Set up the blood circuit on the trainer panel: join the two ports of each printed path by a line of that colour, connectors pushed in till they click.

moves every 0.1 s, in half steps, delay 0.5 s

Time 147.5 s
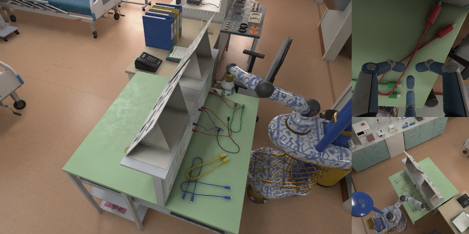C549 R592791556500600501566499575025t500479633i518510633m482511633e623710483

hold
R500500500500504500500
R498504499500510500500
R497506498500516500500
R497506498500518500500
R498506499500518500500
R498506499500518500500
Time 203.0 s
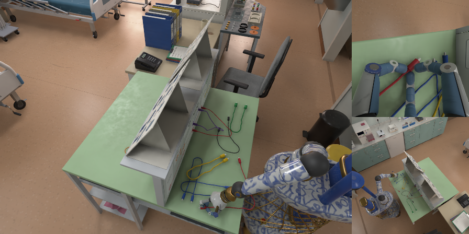C549 R539799350445583497454473585013t500484632i515509633m492505633e630689354

R500474500e519500484
R500484500t500502500i500500501m501498499e513500489
Re505502496
Rm502498499
Rt500502499
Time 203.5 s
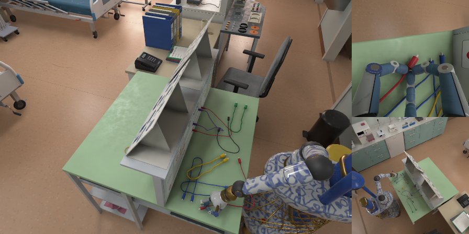C549 R539796350445584497454472584006t500486631i510506630m494504631e634690351

Ri499500500
Rt500502499
hold
R500506500
R500516500e491506499
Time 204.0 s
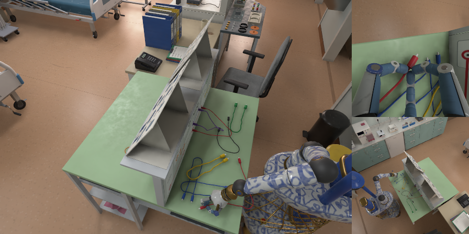C549 R539793350445584498454472584006t500486632i511506631m494504632e637690348

R499522502e490510497
R501522503e490512497
R502516501e494508499
Rt500501500i501500501m498500500e497504498
Rt500499500i502501501m494502500
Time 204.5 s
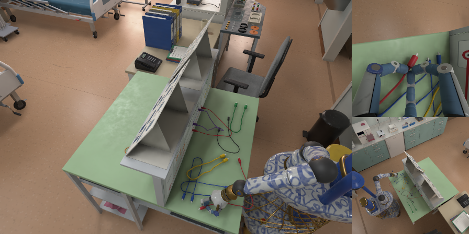C549 R539794350445584498454472584005t500487632i510506631m495504632e636690348

Rt500498501i503501502m492504501
Ri502501501
hold
Rt500495500i504503500m495503500
hold
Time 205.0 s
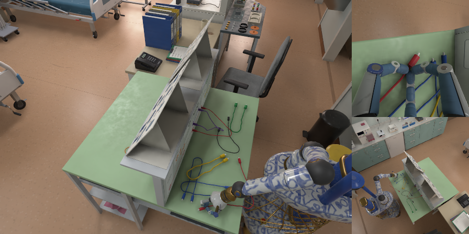C549 R539798350445584498454472584005t500487632i510506632m494504632e634692347

hold
Ri502501500
R502494501
R506486501e512496496
R510478503e522494490
